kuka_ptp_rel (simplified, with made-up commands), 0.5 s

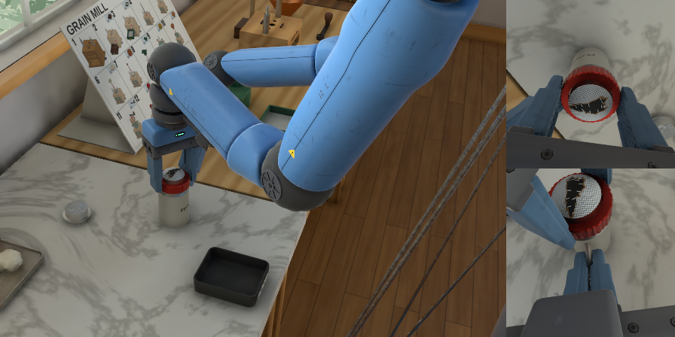R joints -10 30 42 46 -81 -107, 531 26 62, -20 68 -71, 96 28 0, 6. L joints -18 16 82 0 -99 -3, 516 77 100, 0 0 -100, 35 94 0, 59. Torso joints 746. Base. Camera -93 748 783, 44 -68 -59, -81 -59 7

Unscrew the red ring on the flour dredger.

R: GRIP(0.0)
L: PTP_REL {A1 0.07, A2 0.07, A3 -0.01, A4 0.00, A5 -0.13, A6 56.37}
L: GRIP(44.6)
